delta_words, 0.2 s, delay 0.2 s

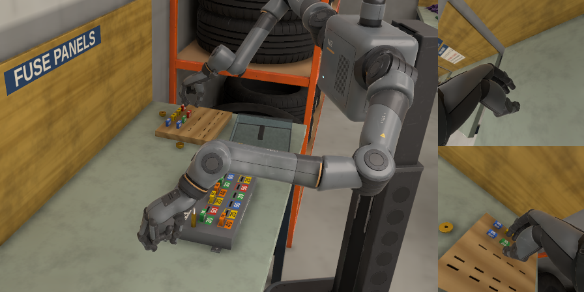R -65 755 1788, -1 100 1, -96 -1 29, 23, tips 17 27 124, 25 67 125, 6 67 125, -13 40 67. L -86 704 890, 1 100 -1, 94 -1 34, 30, tips 17 -24 124, 26 -70 125, 6 -70 124, -13 -40 67. Base. Camera 872, 2 46 89, 100 -5 0

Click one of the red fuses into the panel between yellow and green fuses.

R left 11 down 27 away 72 cw 1 open 1t500500500i500500500m500501500r500500500 L right 0 open 1t500500500i500500500m500500500r500500500 B500500500
